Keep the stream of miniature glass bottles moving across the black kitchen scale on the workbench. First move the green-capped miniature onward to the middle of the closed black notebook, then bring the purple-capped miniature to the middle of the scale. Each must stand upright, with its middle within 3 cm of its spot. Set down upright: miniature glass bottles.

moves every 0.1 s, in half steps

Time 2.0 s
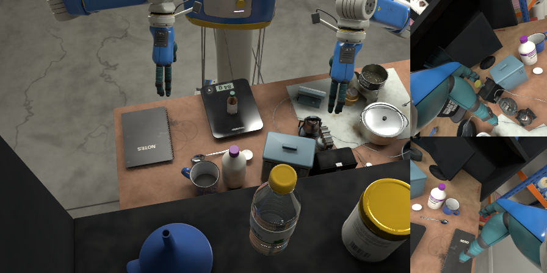C557 R466714435500600500486500401096t515488623i521606624m504606625e394691486 L573718420500600500514500599096t515512623i521394624m504394625e631717485

hold
hold
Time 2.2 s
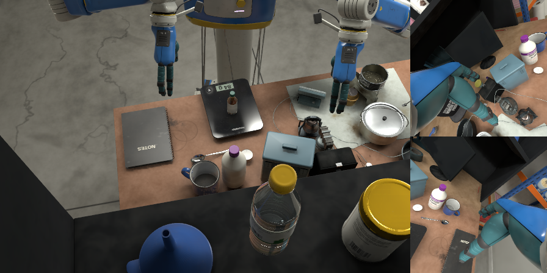C557 R468714435500600500486500401096t515488623i521606624m504606625e395690486 L574718420500600500514500599096t515512623i521394624m504394625e632717486

hold
hold
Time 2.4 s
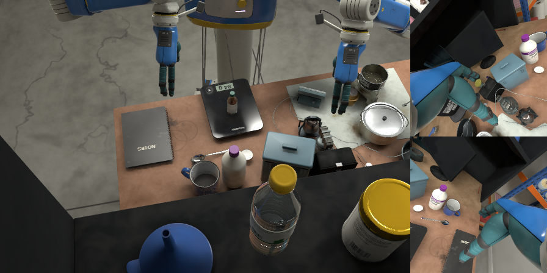C557 R468714435500600500486500401096t515488623i521606624m504606625e395690485 L575718420500600500514500599096t515512623i521394624m504394625e632717486

hold
R506504507500498500500t500505501i500495501m500494500
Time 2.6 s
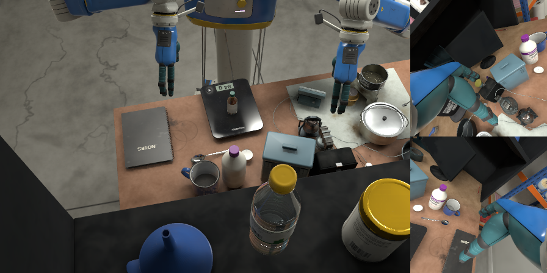C557 R468714435500600500486500401096t515488623i521606624m504606625e395690486 L574718420500600500514500599096t515512623i521394624m504394625e632717486

R518514510500494500500t500512501i500488501m500488500
R534528517500486500500i500486501m500488500
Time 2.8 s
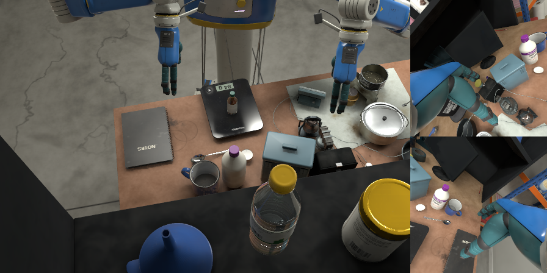C557 R469715435500600500488500401092t515493624i521600626m504601625e396691485 L574718420500600500514500599096t515512623i521394624m504394625e632717486

R547540522500480500500t500513500i500489500m500488500
R561550526500472500500t500512500i500489500m500488500
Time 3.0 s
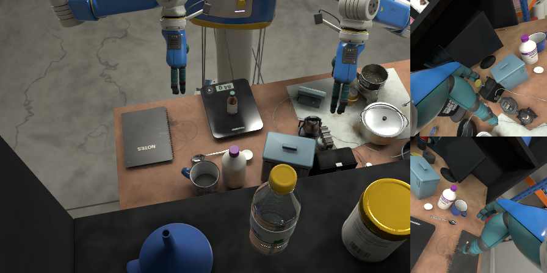C557 R475720438499600500497500400073t515503624i521590626m504592625e397693483 L574718420500600500514500599096t515512623i521394624m504394625e632717486

R568558529500466500500t500504500i500500499m500497500
R570558530501464498500t500510500i500494500m500497500
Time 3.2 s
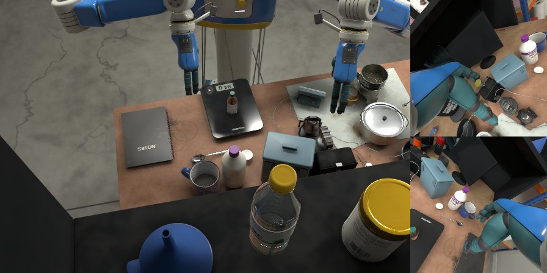C557 R482727440499600500509500400066t515507624i521588625m504588625e399696481 L574718420500600500514500599096t515512623i521394624m504394625e632717486

R569558532501462498500t500504500m500495500
R567556531498462499500t500512499i500491500m500495499
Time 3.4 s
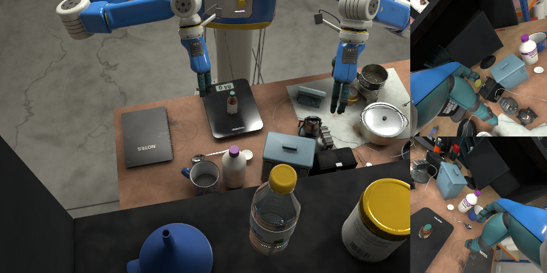C557 R489732443499600501521501402058t515511624i521584625m504585625e402700479 L574718420500600500514500599096t515512623i521394624m504394625e632717486

R568558529498462499500t500501500i500498500m500496500
R572560531501462498500t500509500i500494500m500497500
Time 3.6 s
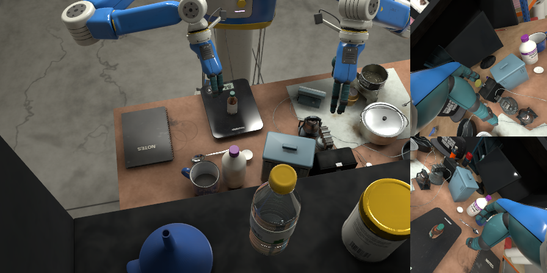C557 R496738446499600500534500406052t515515624i521581625m504583625e404704476 L574718420500600500514500599096t515512623i521394624m504394625e632717486

R574562532501466498500t500496500i500502500m500499500
R569558532501472498500
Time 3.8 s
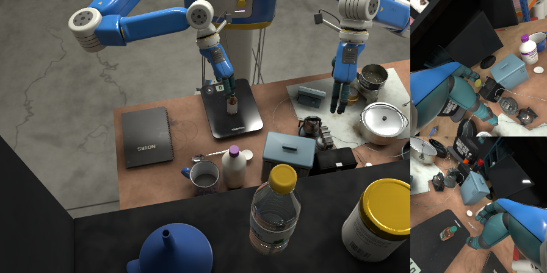C557 R502743448500600500542501409048t515517624i521579625m504582625e408708474 L574718420500600500514500599096t515512623i521394624m504394625e632717486

R558548527498482499500i500503500
R540534519498490499500
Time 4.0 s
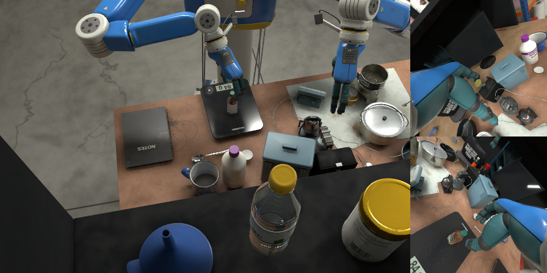C557 R508748450500600500548500413055t515512624i521582625m504582625e412711472 L574718420500600500514500599096t515512623i521394624m504394625e632717486

R525522513
R512510507
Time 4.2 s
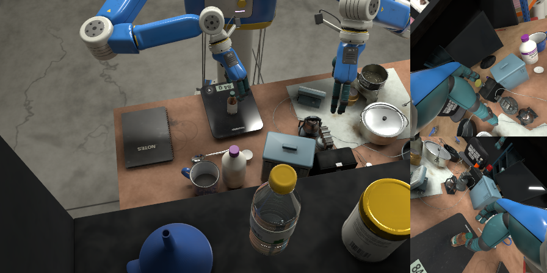C557 R511751452500600500550500413056t515511624i521582625m504582625e415713471 L574718420500600500514500599096t515512623i521394624m504394625e632717486

R505502504
hold
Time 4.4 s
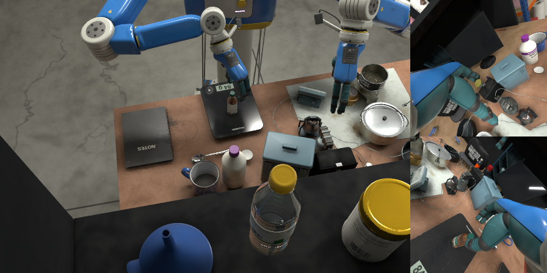C557 R512752452500600500550500413056t515511624i521582625m504582625e416714470 L574718420500600500514500599096t515512623i521394624m504394625e632717486

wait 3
R497496503
R496496505
hold
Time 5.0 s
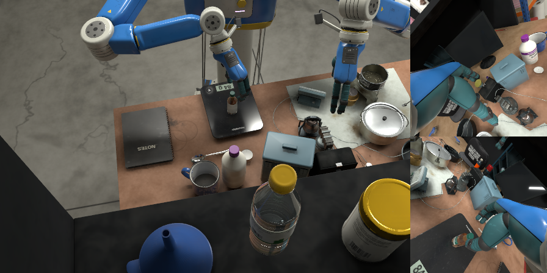C557 R511752452500600500550500413056t515511624i521582625m504582625e415714470 L574718420500600500514500599096t515512623i521394624m504394625e632717486

R498496504
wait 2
R494508504t500503500i500499500
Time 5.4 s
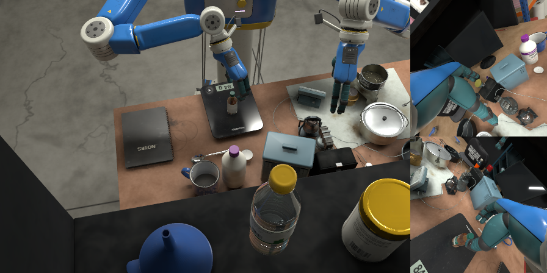C557 R512751452500600500550500413056t515511624i521582625m504582625e415713470 L574718420500600500514500599096t515512623i521394624m504394625e632717486

R488520503t500508500i500496500m500498500
R486540503t500503500i500499500m500500501
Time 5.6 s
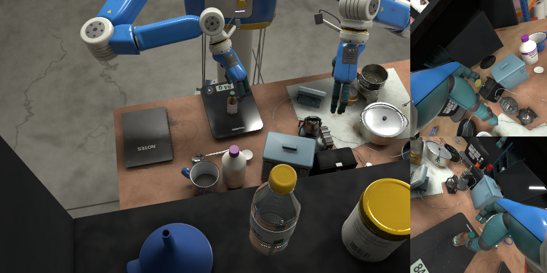C557 R511753452500600500550500413053t515514624i521581625m504582625e414714471 L574718420500600500514500599096t515512623i521394624m504394625e632717486

R488554503t500507500i500495500m500497500e488540517
R490562502t500500501i500497500m500496500
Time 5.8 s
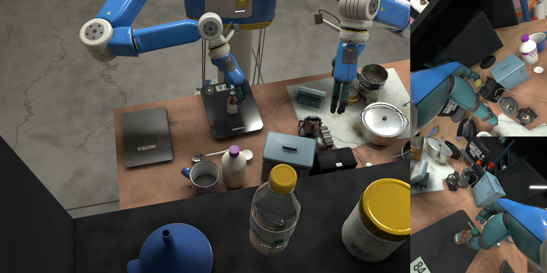C557 R510759452500600500550500413049t515516624i521580625m504581625e413718473 L574718420500600500514500599096t515512623i521394624m504394625e632717486

R494560504t500503500m500498500
R497546503500500500500t500503500i500495500m500496500
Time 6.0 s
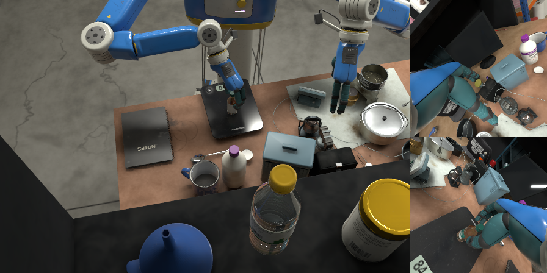C557 R509763452500600500550500413045t515518624i521577625m504579625e412722474 L574718420500600500514500599096t515512623i521394624m504394625e632717486

R499532502t500504500i500495500m500495500
R499516502t500504500i500495500
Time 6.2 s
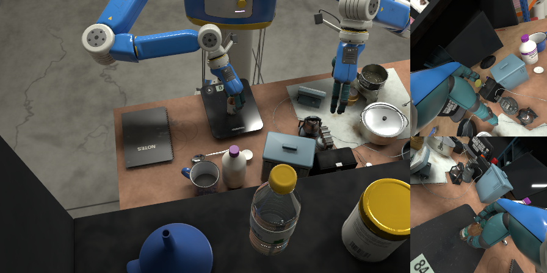C557 R509768452500600500550500413042t515519624i521575626m504577625e412724475 L574718420500600500514500599096t515512623i521394624m504394625e632717486

Rt500504500i500495500m500495500
Rt500504500i500495500m500495500
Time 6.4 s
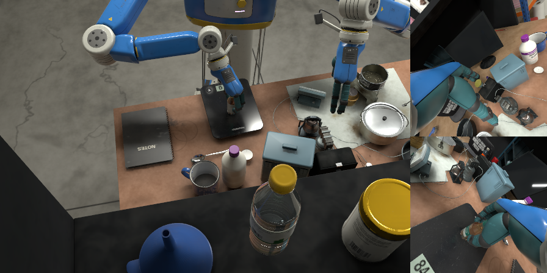C557 R509770452500600500550500413035t515522624i521571625m504573625e412724475 L574718420500600500514500599096t515512623i521394624m504394625e632717486

Rt500504500i500495500m500495500
Rt500504500i500495500m500495500
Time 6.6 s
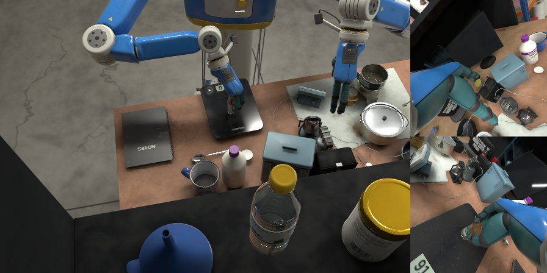C557 R509770452500600500550500413030t515524625i521568626m504570625e412724475 L574718420500600500514500599096t515512623i521394624m504394625e632717486

Rt500501500i500494500m500495500
Rt500499500i500499500m500495500
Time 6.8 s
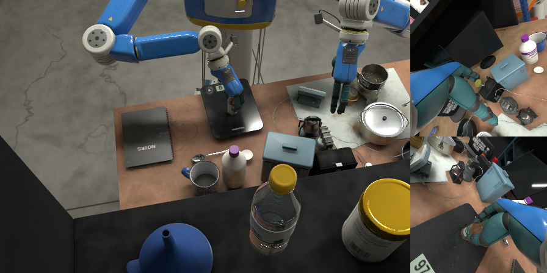C557 R509769452500600500550500413027t515524625i521567626m504567625e412724475 L574718420500600500514500599096t515512623i521394624m504394625e632717486

Rm500495500
Rm500495500
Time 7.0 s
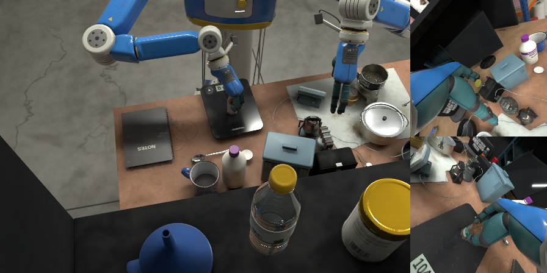C557 R509769452500600500550500413028t515523625i521566626m504565625e412724475 L574718420500600500514500599096t515512623i521394624m504394625e632717486

Rt500508499i500494499m500499500
Rt501513497i500491498m500499499
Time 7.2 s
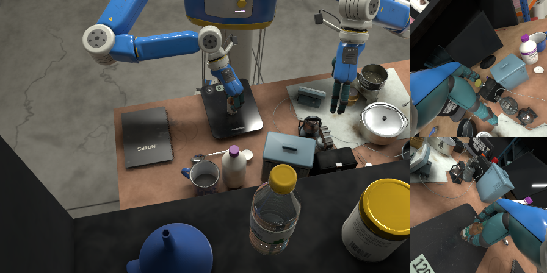C557 R509769452500600500550500413027t515523625i521566626m504564626e412724475 L574718420500600500514500599096t515512623i521394624m504394625e632717486

Rt500510498i500493499m500500499
Rt500510497i500494498m500498498
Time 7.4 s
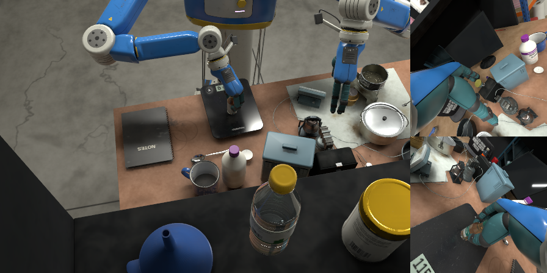C557 R509769452500600500550500413025t515525625i521565626m504565626e412724475 L574718420500600500514500599096t515512623i521394624m504394625e632717486

R497492501t501512497i499492497m500496498
R495482502
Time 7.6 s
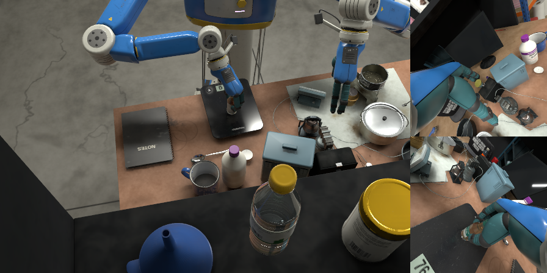C557 R509769452500600500550500413025t515525624i522565625m504565625e412724475 L574718420500600500514500599096t515512623i521394624m504394625e632717486

R482470497i499492498
R460464492
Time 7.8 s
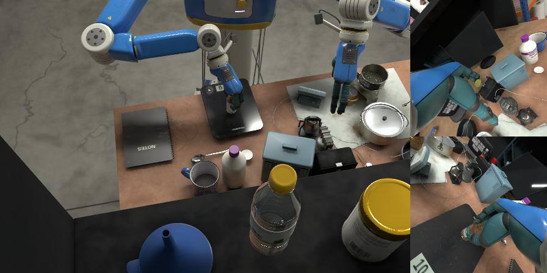C557 R509768452500600500550500413025t515525624i521564625m504565625e411722475 L574718420500600500514500599096t515512623i521394624m504394625e632717486

R434466482500502500500
R410478477t502514497i500490497
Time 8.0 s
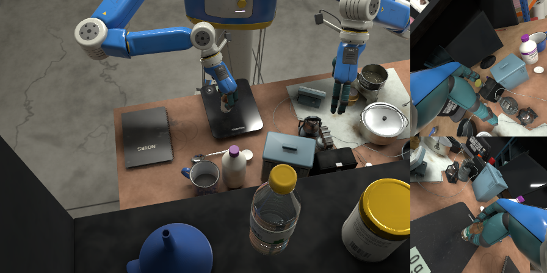C557 R504764451500600500550500413025t515525624i521565625m504565625e406719478 L574718420500600500514500599096t515512623i521394624m504394625e632717486

R396490473500504500500t502516497i500489497m500495499
R389496470500504500500t502516496m500495498
